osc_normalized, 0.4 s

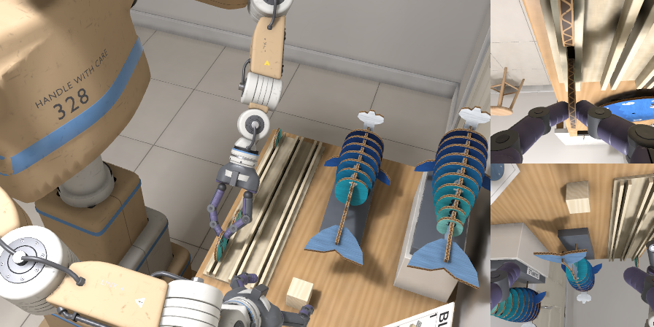R 543 -160 209, 11 74 -67, -99 15 0, 89, tips 0 -53 146, 0 53 146. L 357 7 74, 3 -71 -71, 100 5 0, 1, tips 0 9 146, 0 -8 146. Base. Camera 678 -601 1007, -28 63 -73, 91 41 0

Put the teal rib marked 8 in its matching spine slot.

[0.000, 0.000, 0.000, 0.000, 0.000, 0.000, -0.42, 0.000, 0.000, 0.000, 0.000, 0.000, 0.000, 0.084, 0.089, 0.167, 0.001, 0.002, 0.214, 1.00, 0.000, -0.010, -0.003, 0.000, 0.000, 0.000, 0.000, 0.000, 0.000]
